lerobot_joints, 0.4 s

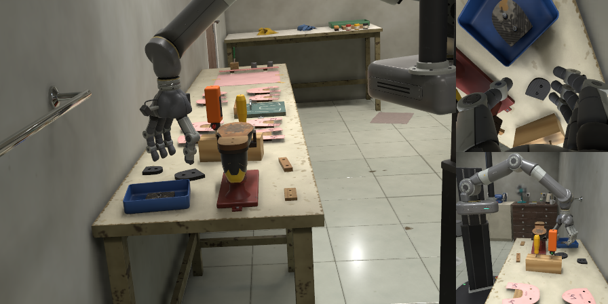R joints -59 61 -9 68 -6 59 6, 469 558 93, 2 1 -100, 89 45 2, 78, tips 0 -51 176, 30 49 178, 0 50 178, -30 49 178. Torso joints 840. Base. Camera -993 926 518, 91 -32 -28, -35 -93 -8
{"j1.pos": -59.3, "j2.pos": 60.6, "j3.pos": -9.4, "j4.pos": 68.3, "j5.pos": -6.3, "j6.pos": 59.5, "j7.pos": 6.0, "grip.pos": 51, "thumb_x.pos": 0.0, "thumb_y.pos": -51.4, "thumb_z.pos": 175.7, "index_x.pos": 30.3, "index_y.pos": 49.2, "index_z.pos": 178.1, "middle_x.pos": 0.0, "middle_y.pos": 49.6, "middle_z.pos": 178.0, "ring_x.pos": -30.3, "ring_y.pos": 49.3, "ring_z.pos": 177.9, "t1.pos": 840.0, "forward.pos": 0.0, "left.pos": 0.0, "turn_left.pos": 0.0}

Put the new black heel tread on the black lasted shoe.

{"j1.pos": -56.4, "j2.pos": 62.6, "j3.pos": -13.5, "j4.pos": 67.5, "j5.pos": -1.6, "j6.pos": 59.5, "j7.pos": 18.6, "grip.pos": 51, "thumb_x.pos": 0.0, "thumb_y.pos": -51.3, "thumb_z.pos": 175.7, "index_x.pos": 30.3, "index_y.pos": 48.8, "index_z.pos": 178.1, "middle_x.pos": 0.0, "middle_y.pos": 49.7, "middle_z.pos": 178.0, "ring_x.pos": -30.3, "ring_y.pos": 48.9, "ring_z.pos": 177.9, "t1.pos": 839.9, "forward.pos": 0.0, "left.pos": 0.0, "turn_left.pos": 0.0}
